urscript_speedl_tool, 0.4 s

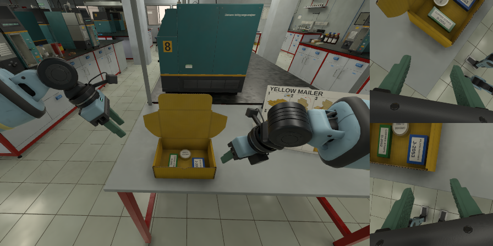R 154 365 302, -26 90 34, 93 14 34, 55. L -214 296 372, 39 91 16, 39 -1 -92, 60. Base. Camera 1393, 0 60 80, 100 0 0

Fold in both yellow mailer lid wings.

speedl(in_tool([0.060, 0.087, -0.022, 0.25, 0.23, -0.56]), a=5) # right
rq_move(128) # right
speedl(in_tool([0.000, 0.000, 0.000, 0.00, 0.00, 0.00]), a=5) # left
rq_move(116) # left
set_base([0.000, 0.000, 0.000])
